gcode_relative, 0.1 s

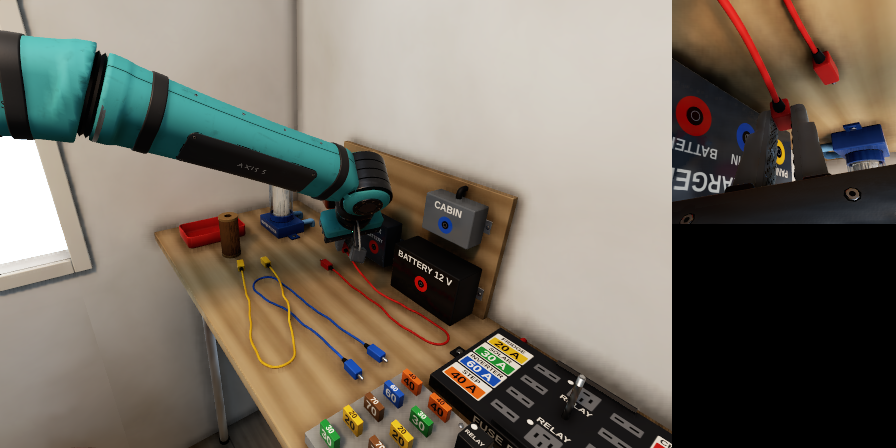R 663 278 58, 8 59 -81, -99 -2 -11, 13. Camera 441 -390 436, 26 86 -43, 96 -27 3

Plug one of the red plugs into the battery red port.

G91 G1 X-0.6 Y0.1 Z-0.3 A0.0 B0.4 C0.1 S0.0
